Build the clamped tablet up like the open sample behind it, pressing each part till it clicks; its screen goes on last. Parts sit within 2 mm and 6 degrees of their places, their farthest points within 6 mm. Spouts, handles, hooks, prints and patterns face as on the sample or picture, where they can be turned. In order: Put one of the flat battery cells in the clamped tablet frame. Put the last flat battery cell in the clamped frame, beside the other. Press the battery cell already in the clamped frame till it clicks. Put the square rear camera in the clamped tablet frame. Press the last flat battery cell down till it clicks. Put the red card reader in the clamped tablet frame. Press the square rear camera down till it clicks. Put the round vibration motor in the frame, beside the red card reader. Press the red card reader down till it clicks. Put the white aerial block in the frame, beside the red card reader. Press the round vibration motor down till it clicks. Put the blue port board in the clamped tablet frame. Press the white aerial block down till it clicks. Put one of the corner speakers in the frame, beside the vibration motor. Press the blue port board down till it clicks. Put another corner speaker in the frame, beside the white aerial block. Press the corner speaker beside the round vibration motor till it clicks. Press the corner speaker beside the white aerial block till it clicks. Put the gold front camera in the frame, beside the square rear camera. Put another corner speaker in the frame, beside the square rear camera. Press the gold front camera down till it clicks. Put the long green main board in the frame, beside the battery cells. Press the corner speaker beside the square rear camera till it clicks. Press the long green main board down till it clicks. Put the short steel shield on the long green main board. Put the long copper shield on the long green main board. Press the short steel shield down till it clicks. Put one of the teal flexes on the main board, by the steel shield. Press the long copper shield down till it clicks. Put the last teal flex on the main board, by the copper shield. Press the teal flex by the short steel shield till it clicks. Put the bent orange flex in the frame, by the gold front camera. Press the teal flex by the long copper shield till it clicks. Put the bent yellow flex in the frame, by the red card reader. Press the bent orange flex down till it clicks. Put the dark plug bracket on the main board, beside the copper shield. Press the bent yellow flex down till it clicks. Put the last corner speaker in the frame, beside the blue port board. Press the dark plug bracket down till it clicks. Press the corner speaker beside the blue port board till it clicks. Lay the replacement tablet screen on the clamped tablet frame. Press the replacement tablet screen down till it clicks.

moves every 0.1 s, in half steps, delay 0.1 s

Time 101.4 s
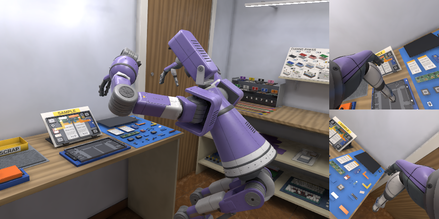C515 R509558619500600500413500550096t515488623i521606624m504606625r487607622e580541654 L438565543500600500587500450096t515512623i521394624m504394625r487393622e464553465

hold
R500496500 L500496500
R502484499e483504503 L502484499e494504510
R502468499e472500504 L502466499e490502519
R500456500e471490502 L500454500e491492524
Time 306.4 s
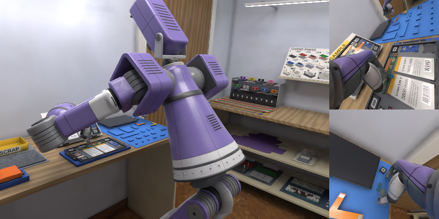C515 R464623650496600496439501579022t517521606i517573608m506543574r490540565e541571589 L411623521500600500505500400000t521456580i518452625m507457574r490460566e413573423

L501504501
L504504502i499499500
L504502502
L503500500i499498501
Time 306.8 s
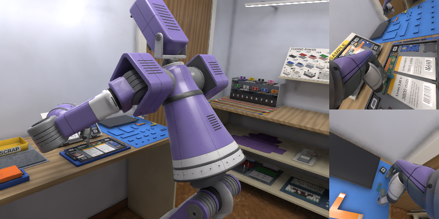C515 R464623650496600496439500579022t517521606i517573608m506543574r490540565e541571589 L411623522500600501505501400000t521456580i518454624m507457574r490460566e413573423

L501494499i500501500
L507478493i499500500
L511464488i500499500
L508474491
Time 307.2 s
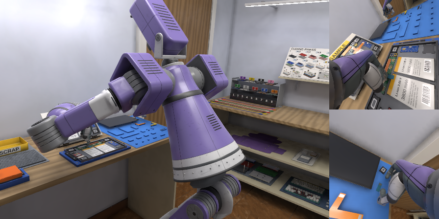C515 R464624650496600496439501579022t517521606i517573608m506543574r490540565e541571589 L412621521500600500505500400000t521456580i517453624m507457574r490460566e413572423

L503490497
Li500498501
L500500500i500498501
L501500499
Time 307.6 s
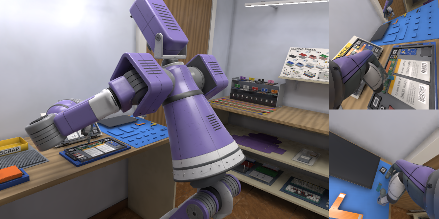C515 R464623650496600496439501579022t517521606i517573608m506543574r490540565e541571589 L413618520500600500505500400000t521456580i518454624m507457574r490460566e413571422

L510504502
L515510505
L522518507
L522522507
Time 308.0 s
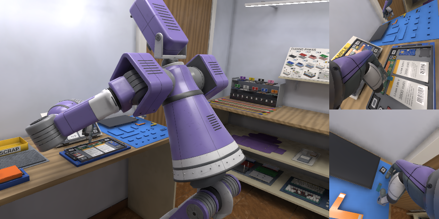C515 R464623650496600496439500579022t517521606i517573608m506543574r490540565e541571589 L414618521500600500505500400000t521456580i518452625m507457574r490460566e413572422

L515522505
L506518500
L499510499
L497504497
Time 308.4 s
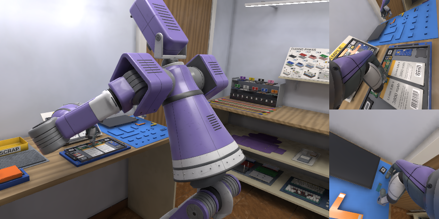C515 R464623650496600496439501579022t517521606i517573608m506543574r490540565e541571589 L418623522500600500505500400000t521456580i518452625m507457574r490460566e414574423

L497500497
L497500497499500501500
hold
L499500499
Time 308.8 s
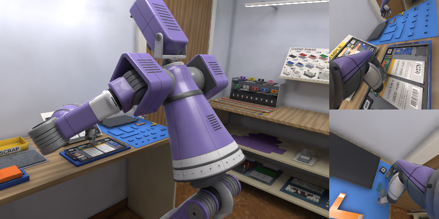C515 R464623650496600496439500579022t517521606i517573608m506543574r490540565e541571589 L417623521500600500505500400000t521456580i518452625m507457574r490460566e414574422

hold
L499496499
L497484500i499500500
L493472501
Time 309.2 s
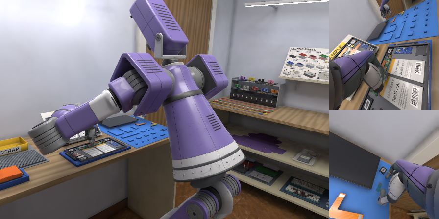C515 R464623650496600496439501579022t517521606i517573608m506543574r490540565e542571589 L417623521500600500505500400000t521456580i518452625m507457574r490460566e414574422

L483472499
L475478496
L480490496
hold
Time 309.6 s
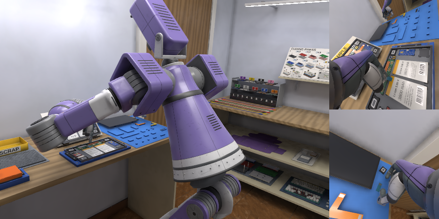C515 R464623650496600496439501579022t517521606i517573608m506543574r490540565e542571589 L414618520500600500505500400000t521456580i517452625m507457574r490460566e413572422

hold
hold
R499510499 L500506500
R499520499 L500512500
R499530499 L500518500501500499500
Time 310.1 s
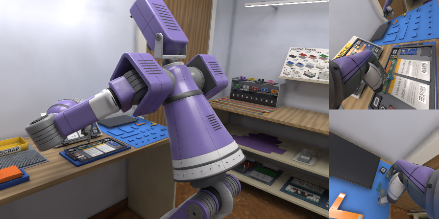C515 R464624650496600496439500579022t517521606i517573608m506543574r490540565e541571589 L413618520500600500505500400000t521456580i517452625m507457574r490460566e413571422

R499532499 L500520500
R499530499 L500518500
R499520499501500501500 L501514501
R500510500
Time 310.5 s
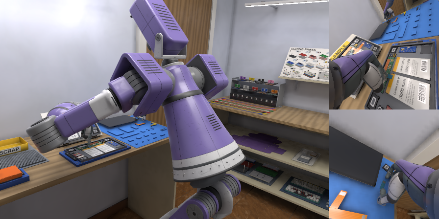C515 R463630649496600496438501579022t517521606i517573608m506543574r490540565e540574588 L413622520500600500505500400000t521456580i517452625m507457574r490460566e414573422

hold
hold
Rt500503500i500497500
Rt500505500i500495500
hold
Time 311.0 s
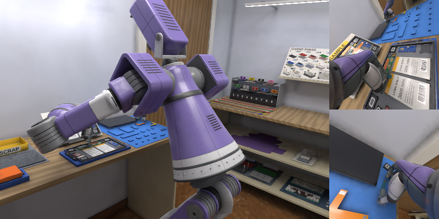C515 R463631649495600497438500579021t517521606i517572608m506543574r490540565e540574587 L413623520500600500505500400000t521456580i517452625m507457574r490460566e414573422

Ri501495500
Ri501495500
Rt501502500i501495500
Rt500498500i500499500
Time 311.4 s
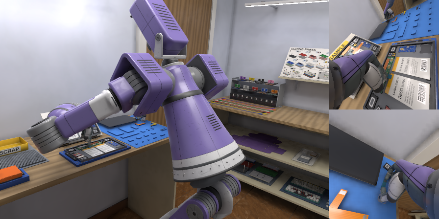C515 R463631649496600497438500579014t517525606i518566608m506543574r490540565e540574587 L413622520500600500505500400000t521456580i517452625m507457574r490460566e414573422

Rt500501499i500499499m500500498r500500499
Rm501500497r500500497
Rt500502499i500498499m501500497 L500504500
Rm500500497r500500497 L500510500
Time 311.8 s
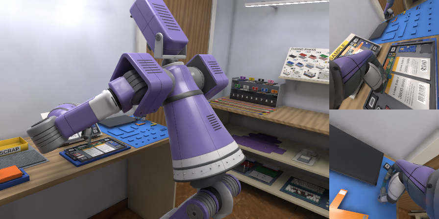C515 R463631649496600497439500579014t517525606i518566607m506543572r490540564e540574587 L413622520500600500505500400000t521456580i517452625m507457574r490460566e414573422

Ri500497500r500501498 L500514500
R500498500m500501498 L500520497i500499500
R500494500t500501500 L500524497
R500488500 L502528496
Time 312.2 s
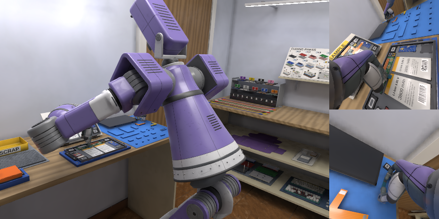C515 R463631649495600497438500579014t517526606i517566608m506543569r490541561e540574587 L413623521500600501505501400000t521456580i517454624m507457574r490460566e414573422

R499482501 L500530494i500497501
R499478501 L502532493i500497501
R499478501
R497482500 Li499495502
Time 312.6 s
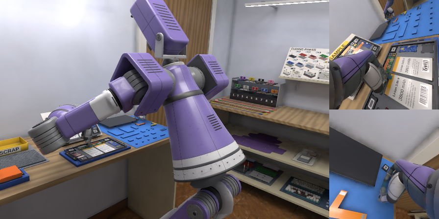C515 R463628649495600497439500579014t517526607i517565608m506544569r490541561e541573588 L413624521500600502505502400000t521457581i518457623m507457574r490460566e414574422

R499490501
R499496501 Li498494502
Li498493502
Li498492503
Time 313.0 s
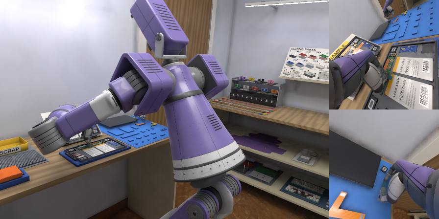C515 R464625649495600497439500579014t517526607i517565608m506544569r490541561e541572588 L413624522500600503505503400000t521457580i518457623m507457574r490460566e414574422

hold
Li498491503
R496502501
Li498489503
Li497488504
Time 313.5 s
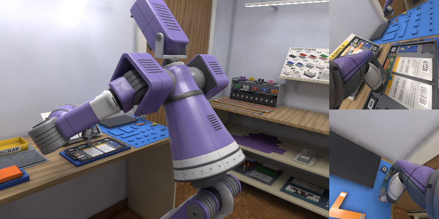C515 R463625649495600497439500579014t517526607i517565608m506544569r490541561e541572588 L413624522500600502505502400000t521457580i518457623m507457574r490460566e414574422

hold
Li497487504
hold
R495500491 L499520487
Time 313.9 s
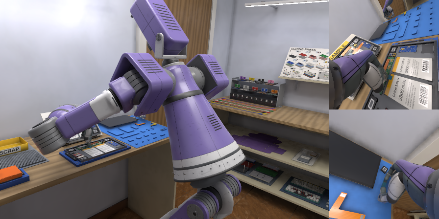C515 R463625649495600497438500579014t517526607i517565608m506544569r490541561e541572588 L413623522500600502505502400000t521456580i518456623m507457574r490460566e414574422

R491500475e513498502 L495496483i497486504
R486498451499498501500 L478480466494500500500i497486504
R481494425499496501500 L452474444i498490502
R480494405499496501500 L438476424i501504499
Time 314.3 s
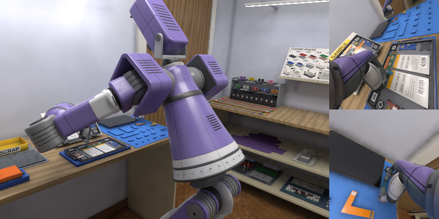C515 R461625642495600497438500578014t517526607i517565608m506544569r490541561e544572588 L410621517501600499505499400000t521456580i516442627m507457574r490460566e414571420

R478494394499496501500 L434482414499500499500
R476496392499496501500 L435486419i501506499
R475496391499494501500 L436490420497500500500i501505499
R475494388499494501500 L444490432i501505499
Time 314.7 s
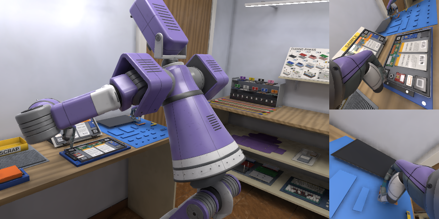C515 R456624621494600496436499577014t517526607i517565608m506544569r490541561e549576586 L396617500501600499505499400000t521456580i517447626m507457574r490460566e415559407

R476494390499496501500e493518490 L462494451
R475496388497496503500e487520488 L476496470i500502499
R474496389497494503500e480522486
R475494388 L497500497
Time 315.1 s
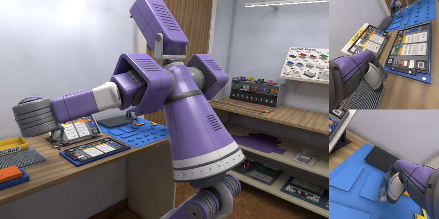C515 R451622598492600495433498575014t517526607i517565608m506544569r490541561e548580584 L389616491501600498505498400000t521456580i518454624m507457574r490460566e417552401

R475494388499494501500 Li500498501
R473496392 Li500498501
R469496393499494501500
R461496393e438528470
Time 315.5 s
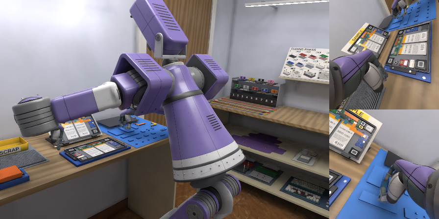C515 R446621575491599494431498572014t517526607i517565608m506544569r490541561e541586579 L389616490501600498505498400000t521456580i518453624m507457574r490460566e417552401

R452498398499496501500e430524466
R443498401499494501500e421524460
R440500403499494501500e419522454
R439500405499496501500e418516450
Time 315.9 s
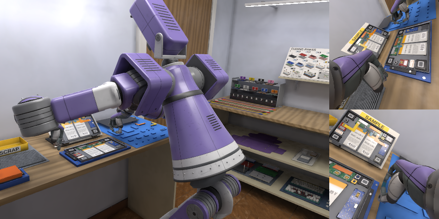C515 R436620555491599493428498570014t517526607i517565608m506544569r490541561e528592572 L389616490501600498505498400000t521456580i518453624m507457574r490460566e417552401

R436500404499496501500e419510446
R440506409499496501500e429508445
R445514415499496501500
R460520434500496503500
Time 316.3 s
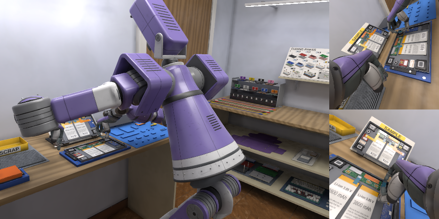C515 R423621535490599492426498568014t517526607i517565608m506544569r490541561e511594561 L389616490501600498505498400000t521456580i518453624m507457574r490460566e417552401

R475526458
R490524480
R496514493
R500504497
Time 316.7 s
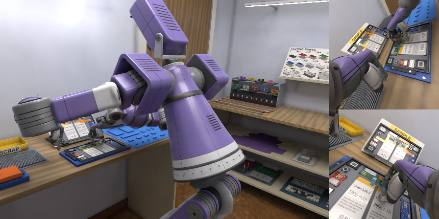C515 R419626527489599492425497567014t517526607i517565608m506544569r490541561e505596554 L389616491501600498505498400000t521456580i518453624m507457574r490460566e417552401

hold
hold
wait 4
R503500500
hold
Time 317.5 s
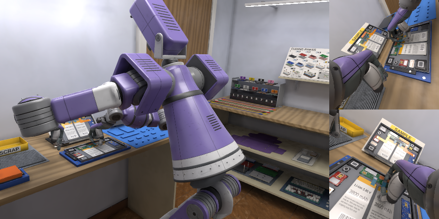C515 R419626527489599492425497567014t517526607i517565608m506544569r490541561e506596554 L389616490501600498505498400000t521456580i518453624m507457574r490460566e417552401

hold
hold
R500504500499500501500
R500506500498500504500
R501508501498500504500
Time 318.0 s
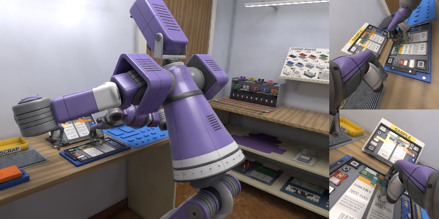C515 R419626527489599492425497567014t517526607i517565608m506544569r490541561e506596554 L389616490501600498505498400000t521456580i518453624m507457574r490460566e417552401

R500506500
hold
hold
Ri500499500
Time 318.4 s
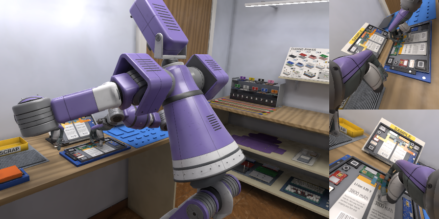C515 R419627527487599491426496567014t517526607i517565608m506544569r490541561e507597554 L389616490501600498505498400000t521456580i518453624m507457574r490460566e417552401

Rt500499500i500501500
Rt500498500i500502500
Rt500497500i500503500
Rt499496500i499505500m500500501r500500501
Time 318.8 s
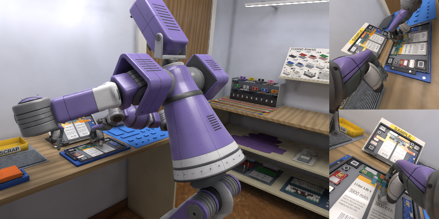C515 R419627527487599491426496567016t517524607i517566608m506544569r490541561e507597554 L389616490501600498505498400000t521456580i518453624m507457574r490460566e417552401

Rt499499500m500500503r500499503
Rm500499504r500499504
Rt500501500m500499504
Rr500500502
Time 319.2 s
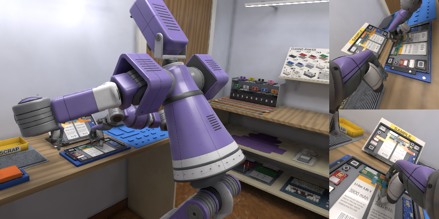C515 R419627527487599491426496567019t516523607i517571608m506544572r490540564e507597554 L389616490501600498505498400000t521456580i518453624m507457574r490460566e417552401

hold
hold
R503480503 L511500512
R507460510t501503500i501497500 L523502528
R523454538t501505500i501494500e514484536 L537502547e489520523
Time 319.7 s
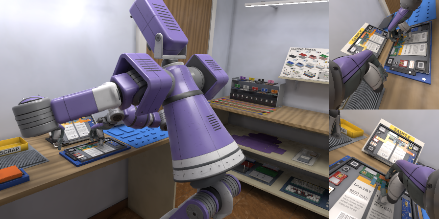C515 R419625527487599491425496567019t516523607i517571608m506543574r490540566e507597554 L390616492501600498505498400000t521456580i518453624m507457574r490460566e417553401

R540462569501500499500e537482556 L549502561
R553478589502500496500i500496500e557486564 L557502573
R557492594t500502500e570488561 L562504576
R561500598500500497500e579486558 L562502578503500500500
